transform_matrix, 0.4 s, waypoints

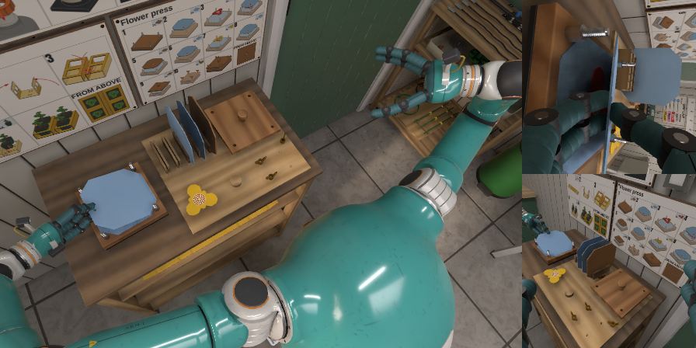R 317 -218 390, 66 67 -34, 74 -65 15, 126, tips 0 -75 146, 12 74 147, -12 74 147. L 504 440 83, 39 -85 -36, 7 -36 93, 0, tips 0 7 144, 12 -6 146, -12 -6 146. Base. Camera 83 292 892, 32 -31 -89, -54 -84 10
right matrix: 0.119 0.740 0.662 0.317 0.353 -0.655 0.669 -0.218 0.928 0.154 -0.339 0.390; gripper: 0.126; thumb: 0.000 -0.075 0.146; index: 0.012 0.074 0.147; middle: -0.012 0.074 0.147
left matrix: 0.920 0.066 0.385 0.504 0.382 -0.361 -0.851 0.440 0.083 0.930 -0.358 0.083; gripper: 0.000; thumb: 0.000 0.007 0.144; index: 0.012 -0.006 0.146; middle: -0.012 -0.006 0.146
base: 0.000 0.000 0.000

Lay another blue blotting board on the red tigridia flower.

left matrix: 0.920 0.066 0.385 0.504 0.382 -0.362 -0.851 0.440 0.083 0.930 -0.358 0.083; gripper: 0.006; thumb: 0.000 0.013 0.145; index: 0.012 -0.012 0.147; middle: -0.012 -0.012 0.147
